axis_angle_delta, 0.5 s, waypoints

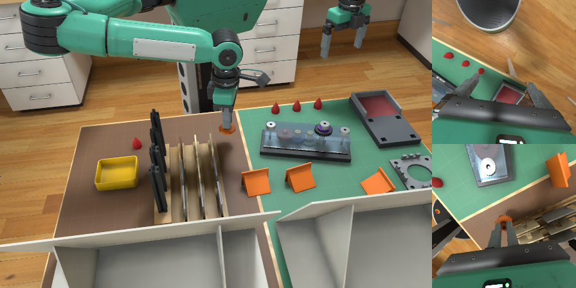R 504 -180 75, 0 0 -100, 81 -58 0, 13. L 451 218 153, 0 0 -100, 0 100 0, 110. Camera 1158 -494 673, -67 29 -68, 43 90 -5

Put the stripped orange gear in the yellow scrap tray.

right position: -0.7 -13.6 14.7; rotation: 0.00 0.00 -1.00 29.8; gripper: 0.0
left position: 0.0 0.0 0.0; rotation: 0.21 -0.98 -0.04 0.1
